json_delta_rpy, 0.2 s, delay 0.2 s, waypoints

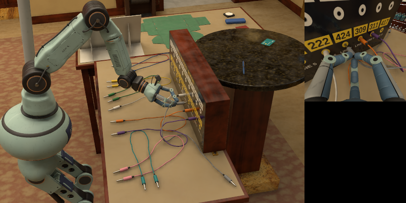R 569 -82 103, 79 -50 -35, -61 -63 -48, 6, tips 0 -16 147, 8 1 145, -8 2 145. Base. Camera 280 -1403 1085, 11 80 -58, 98 -17 -4

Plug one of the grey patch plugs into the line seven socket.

{"arm": {"position": {"x": 22.4, "y": 2.2, "z": 2.0}, "grip": 0.00, "thumb": {"thumb_x": 0.0, "thumb_y": 0.2, "thumb_z": -0.1}, "index": {"index_x": -13.8, "index_y": -1.9, "index_z": -7.2}, "middle": {"middle_x": 12.7, "middle_y": -2.2, "middle_z": -6.4}}}
